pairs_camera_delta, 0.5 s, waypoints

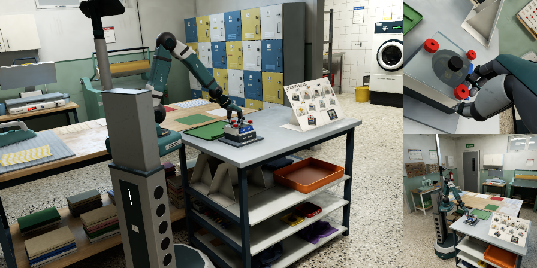R 188 -52 1848, 8 95 30, 91 -19 36, 25, tips 16 29 125, 25 72 127, 6 67 126. Base. Camera 624, -8 -95 -29

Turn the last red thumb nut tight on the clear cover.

position x=+9 y=-6 z=+20 rotation rx=-0.2 ry=-1.8 rz=-0.2 grip=-5 thumb thumb_x=-1 thumb_y=+0 thumb_z=+0 index index_x=-2 index_y=-7 index_z=-2 middle middle_x=+0 middle_y=-2 middle_z=-1 | base forward=+0 left=+0 turn_left=-0.1
